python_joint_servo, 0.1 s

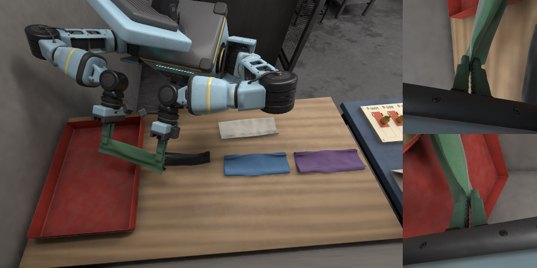R joints 152 34 -105 124 -120 79 6, 553 -113 1008, 76 0 -64, 64 -1 76, 5. L joints 152 31 -106 123 -120 78 7, 553 99 1007, 77 -1 -64, -64 1 -77, 5. Torso joints 326. Base. Camera 746 338 1597, -47 -20 -86, -33 94 -4
right.servo_j([2.645, 0.585, -1.840, 2.160, -2.094, 1.373, 0.111])
right.gripper.move(0.005)
left.servo_j([2.655, 0.545, -1.853, 2.147, -2.094, 1.360, 0.125])
left.gripper.move(0.005)
torso.move(0.326)
base.move(0.000, 0.000, 0.000)

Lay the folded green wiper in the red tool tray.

right.servo_j([2.647, 0.583, -1.839, 2.162, -2.093, 1.377, 0.114])
left.servo_j([2.656, 0.548, -1.852, 2.152, -2.095, 1.360, 0.125])
base.move(0.009, -0.010, -0.008)
